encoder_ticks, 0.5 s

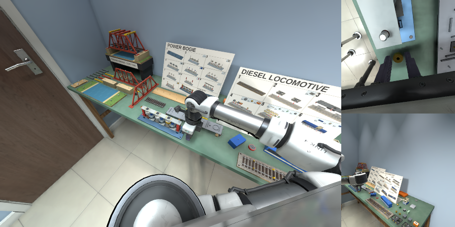R joints 100 103 -88 135 -79 83 -14, 526 -184 20, -1 -1 -100, 74 -67 0, 30. Torso joints 523. Base. Camera 247 -19 514, 66 -16 -73, -23 -97 0
3191,3223,1044,3581,1143,2990,1890,30,523,0,0,2048

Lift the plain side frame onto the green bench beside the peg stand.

3200,3262,1138,3558,1237,3035,1873,33,523,0,0,2048
